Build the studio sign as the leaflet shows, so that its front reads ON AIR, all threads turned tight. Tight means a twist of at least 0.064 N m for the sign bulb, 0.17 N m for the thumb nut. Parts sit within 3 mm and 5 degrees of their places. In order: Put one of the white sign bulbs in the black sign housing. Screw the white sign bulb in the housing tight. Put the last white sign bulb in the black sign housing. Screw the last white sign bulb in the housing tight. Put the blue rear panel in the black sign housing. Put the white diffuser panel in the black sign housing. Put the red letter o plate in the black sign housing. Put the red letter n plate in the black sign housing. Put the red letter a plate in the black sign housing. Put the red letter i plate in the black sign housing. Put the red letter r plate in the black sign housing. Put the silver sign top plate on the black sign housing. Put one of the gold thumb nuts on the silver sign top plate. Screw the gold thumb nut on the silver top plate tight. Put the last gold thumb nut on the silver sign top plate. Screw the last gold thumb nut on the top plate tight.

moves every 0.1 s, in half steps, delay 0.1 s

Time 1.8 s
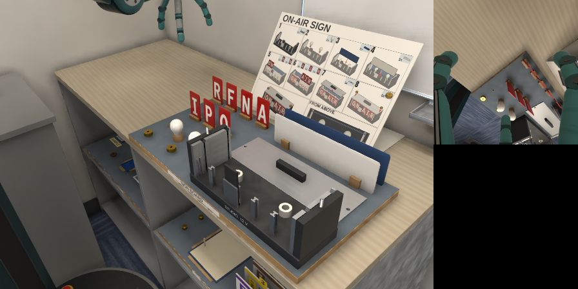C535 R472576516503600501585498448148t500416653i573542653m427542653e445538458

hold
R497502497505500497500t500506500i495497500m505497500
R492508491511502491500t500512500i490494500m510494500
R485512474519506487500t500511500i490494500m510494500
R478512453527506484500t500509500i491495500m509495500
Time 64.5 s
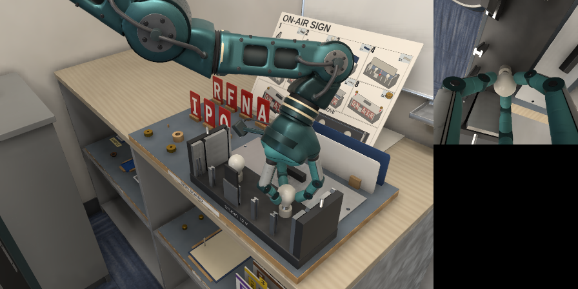C535 R526613374500600500592500538029t500476652i519511651m480511651e480532381

R498498499500612500500
R500498500500612500500
R499498502500612500500
R497498501501612498500
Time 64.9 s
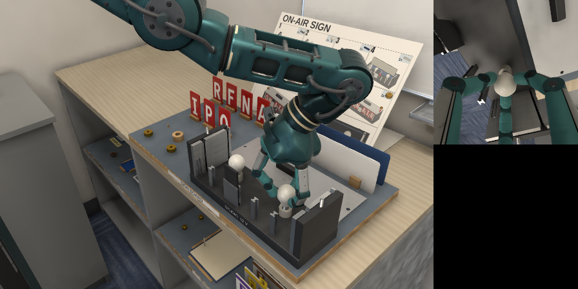C535 R526613374500600499590500457029t500476652i519511651m480511651e480531373

R497498501503612499500
R499500502503610499500
R499500502500610500500
R499498502500612500500
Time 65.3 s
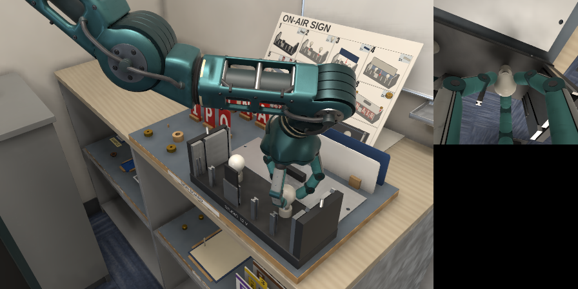C535 R526613374500600499529500404029t500476652i519511651m480511651e467544370

R499498502501612498500
R499500502501612498500
R499500502500612500500
R499498502498612499500i486491493m515490492
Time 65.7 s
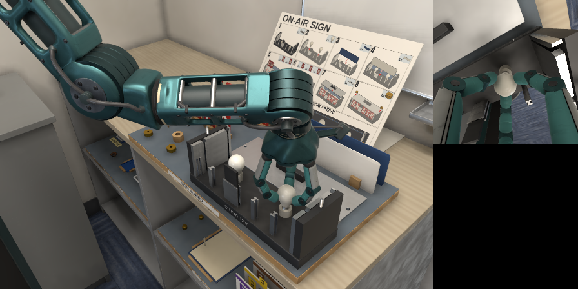C535 R525613374499600500448500414029t500476652i519511651m480511651e452553372

R499500502498612499500m515490492
R499500502498608499500m515490492
R499498502499590497500m514490492
R501498503499566497500i486491493m514490493
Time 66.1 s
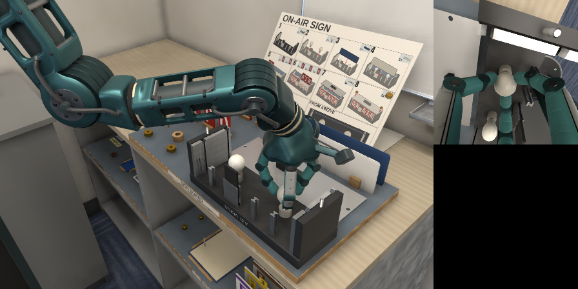C535 R525613374500600501403500475029t500476652i520511651m480511651e443558377

R501498503498536499500i486491493m514490493
Ri486491493m514490493
R502498501497502501500i486491493m514490493
Ri486491493m514490492
